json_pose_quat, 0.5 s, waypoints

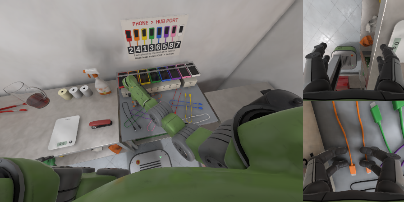R 565 2 -1, 0 -12 -99, -100 3 0, 27, tips 18 -21 130, 18 22 131, -18 22 130, -18 -21 130. L 172 556 89, 0 0 -100, 100 -3 0, 126, tips 18 74 147, 18 -74 147, -18 -74 147, -18 74 147. Base. Camera 99 -12 741, 52 -11 -85, -20 -98 0
{"right": {"position": [0.565, 0.002, -0.001], "rotation": [0.042, 0.695, -0.716, 0.041], "gripper": 0.027, "thumb": [0.018, -0.021, 0.130], "index": [0.018, 0.022, 0.131], "middle": [-0.018, 0.022, 0.130], "ring": [-0.018, -0.021, 0.130]}, "left": {"position": [0.172, 0.556, 0.089], "rotation": [0.001, -0.718, -0.696, -0.001], "gripper": 0.126, "thumb": [0.018, 0.074, 0.147], "index": [0.018, -0.074, 0.147], "middle": [-0.018, -0.074, 0.147], "ring": [-0.018, 0.074, 0.147]}, "base": [0.000, 0.000, 0.000]}

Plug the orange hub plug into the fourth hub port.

{"right": {"position": [0.567, 0.011, -0.004], "rotation": [0.004, 0.700, -0.715, 0.004], "gripper": 0.022, "thumb": [0.018, -0.019, 0.129], "index": [0.018, 0.018, 0.129], "middle": [-0.018, 0.019, 0.129], "ring": [-0.018, -0.018, 0.129]}}
